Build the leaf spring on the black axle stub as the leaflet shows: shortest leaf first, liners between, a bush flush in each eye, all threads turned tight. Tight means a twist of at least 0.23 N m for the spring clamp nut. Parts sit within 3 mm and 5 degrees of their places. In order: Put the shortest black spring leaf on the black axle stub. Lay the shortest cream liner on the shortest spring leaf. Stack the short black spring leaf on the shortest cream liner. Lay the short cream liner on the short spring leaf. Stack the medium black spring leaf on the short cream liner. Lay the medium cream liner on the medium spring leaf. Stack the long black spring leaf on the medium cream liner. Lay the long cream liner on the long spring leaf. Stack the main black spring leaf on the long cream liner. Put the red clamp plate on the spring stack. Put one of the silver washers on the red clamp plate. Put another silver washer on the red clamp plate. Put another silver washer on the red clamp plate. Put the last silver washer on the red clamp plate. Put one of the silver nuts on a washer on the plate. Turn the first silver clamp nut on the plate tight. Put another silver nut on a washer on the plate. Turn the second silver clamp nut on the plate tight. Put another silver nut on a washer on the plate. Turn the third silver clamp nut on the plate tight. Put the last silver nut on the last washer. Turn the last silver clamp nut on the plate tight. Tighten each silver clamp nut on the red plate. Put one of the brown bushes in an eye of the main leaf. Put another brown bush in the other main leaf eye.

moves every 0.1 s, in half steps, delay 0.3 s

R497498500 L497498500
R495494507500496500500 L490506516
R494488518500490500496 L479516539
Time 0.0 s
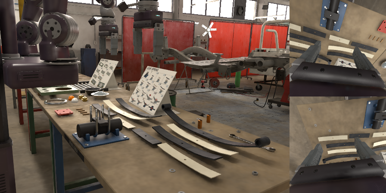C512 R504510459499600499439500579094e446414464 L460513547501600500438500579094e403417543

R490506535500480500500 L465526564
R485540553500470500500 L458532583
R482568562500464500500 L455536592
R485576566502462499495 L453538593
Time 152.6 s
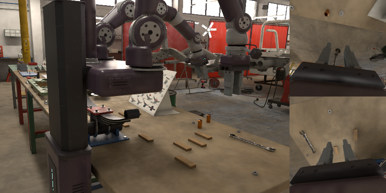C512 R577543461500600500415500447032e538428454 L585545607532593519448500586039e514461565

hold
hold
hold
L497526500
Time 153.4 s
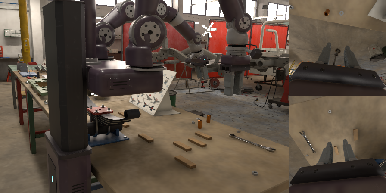C512 R578543461500600500415500447032e538428454 L586549607532593519448500586039e515464565

L494610500
L496610498
L496608498
L496592498
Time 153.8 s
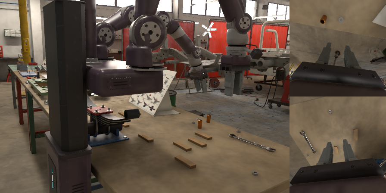C512 R578543461500600500415500447032e538428454 L586567607531593519448500586039e518475567

L496570498
L496538498
L497512500
hold
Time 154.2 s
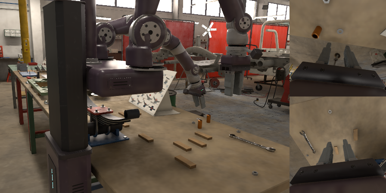C512 R578543461500600500415500447032e538428454 L585591607531593519448500586039e520496568

hold
hold
hold
hold
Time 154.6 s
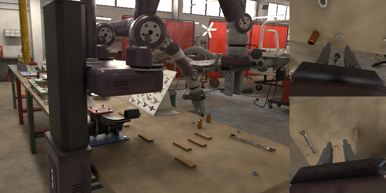C512 R578543461500600500415500447032e538428454 L585594607532593519448500586039e520498568

L500496500
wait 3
L498522501500502500497
L501544504500502500496
L498550504
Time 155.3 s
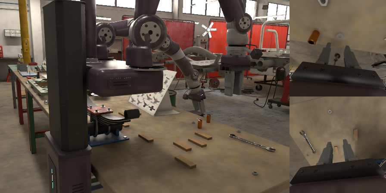C512 R578543461500600500415500447032e538428454 L586594607532593519448500586039e520498568

L498540504
L498526501
L497514500
L499506498
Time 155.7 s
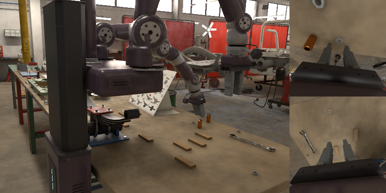C512 R578543461500600500415500447032e538428454 L586601608532593519449500586035e520507568

hold
hold
L496502498
L495500497500500500497
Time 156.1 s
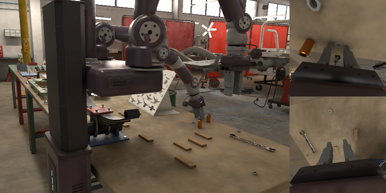C512 R578543461500600500415500447032e538428454 L586604608532593519449500586035e519511568

hold
L495500497500500500497
L496500498500500500497
L496500498500500500497
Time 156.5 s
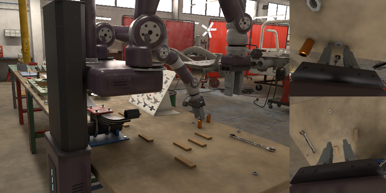C512 R578543461500600500415500447032e538428455 L586604608532593519449500586032e519510568

hold
L497500500500500500497
hold
L497500500500500500497
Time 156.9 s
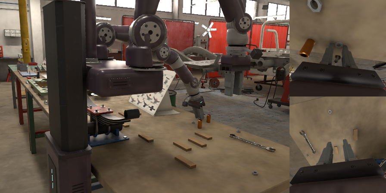C512 R578543461500600500415500447032e538428454 L586604608532593519449500586027e519510568

hold
L497500500500500500497
hold
L497500500500500500497
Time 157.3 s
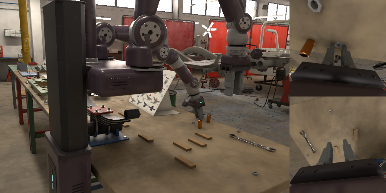C512 R578543461500600500415500447032e538428454 L586604608532593519449500586022e519510568

hold
L497500500500500500497
L497500500500500500497
L497500500500500500497
L497500500500500500497
L497500500500500500497
L497496500500500500497
L496474501500500500497
L493446501500498500497
L483418504500496500497
L470404508500496500497
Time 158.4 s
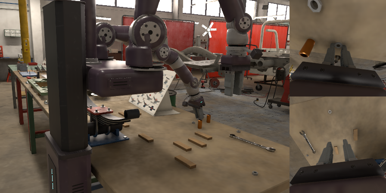C512 R578543461500600500415500447032e538428454 L586604608532593519449500586021e519508569

L459396511500494500497
L455400512498492501497
L454400513498492501497
L452400515498492501497
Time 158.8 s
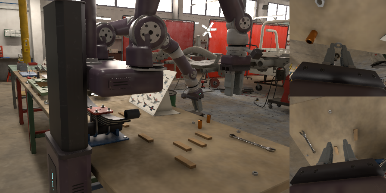C512 R578543461500600500415500447032e538428454 L582588609532592520447500585021e518486570

L451402513498492501497
L451402513498492501497
L452400515498492501497
L451400513498490501497
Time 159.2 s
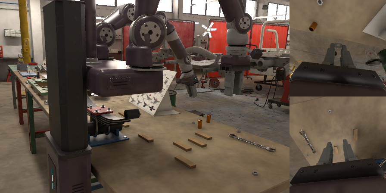C512 R578543461500600500415500447032e538428454 L572568612531593521442501582021e510466570

L451402513498490501500
L446406514500490503500
L429434519500488503497
L413470525500486503500
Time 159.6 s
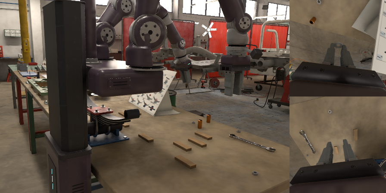C512 R578543461500600500415500447032e538428454 L562548615530593523437501578021e501450567

L419500522500486500500
L439512518500490500500
L465512509501494502497
L486504502501498502497
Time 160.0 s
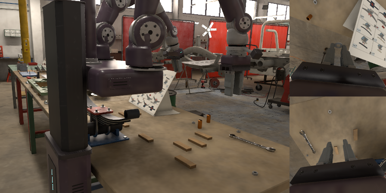C512 R578543461500600500415500447032e538428454 L548537619527593525431501572021e492441567

L497498497501500502497
L499498498500500500497
hold
L497498500
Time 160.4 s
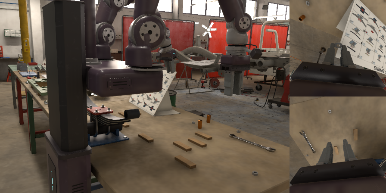C512 R578543461500600500415500447032e538428455 L541539621526593527428500570021e490441567

hold
B496499500
B489498500
B480496500
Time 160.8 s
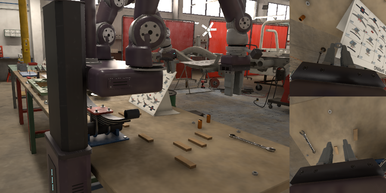C512 R578543461500600500415500447032e538428455 L541539621526593526428500570021e490441567

B471494500
B463492500
B456491500
B449490500
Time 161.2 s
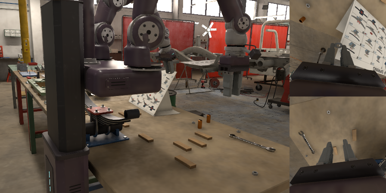C512 R574543458500600500415500447032e532428449 L538540617526593526428500570021e484441562

B443489500
B439487500
B434486500
B430486500
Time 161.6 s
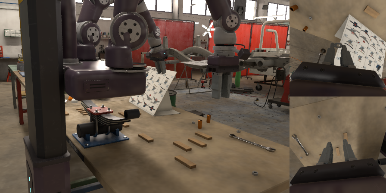C512 R559543444500600500415500447032e517428435 L523539604526593526428500570021e469441548

B429486500
B427485500
B428485500
B428485500
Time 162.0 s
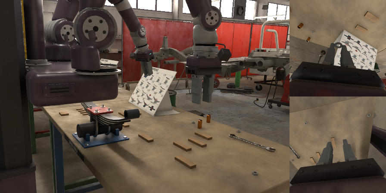C512 R539543425500600500415500447032e496428415 L503539584526593526428500570021e448441528

B429486500
B432487501
B437487501
B442488500
